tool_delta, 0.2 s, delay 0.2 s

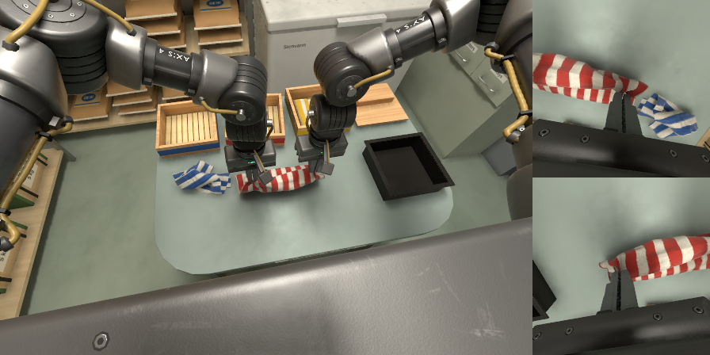R 127 562 348, 0 100 0, -98 0 -19, 2. L -37 561 318, 0 100 0, -98 0 -19, 2. Camera 674, 0 87 49, 100 0 0

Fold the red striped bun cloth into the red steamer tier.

R530500503500500500498 L531500504500500500499
